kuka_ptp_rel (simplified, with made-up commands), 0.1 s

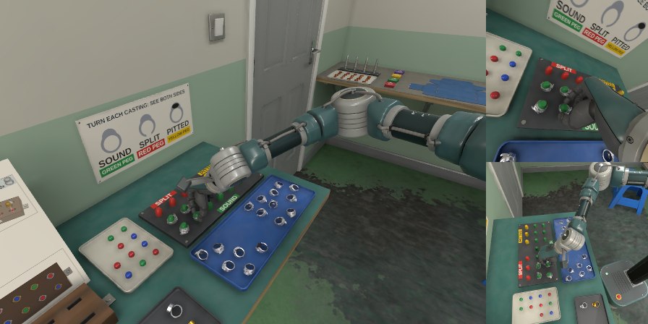R joints 81 38 -99 88 45 -66 95, 660 -140 30, 6 13 -99, 89 -46 -1, 11, tips 15 28 124, 15 64 126, 6 44 72, -10 41 64, -22 39 58. Torso joints 670. Base. Camera 322 292 550, 35 -76 -55, -90 -43 1

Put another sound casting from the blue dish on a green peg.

PTP_REL {A1 0.23, A2 0.08, A3 0.15, A4 0.27, A5 0.19, A6 -0.33, A7 -0.09}
GRIP(12.7)
SET_index({index_x 0.0, index_y 1.2, index_z -0.1})
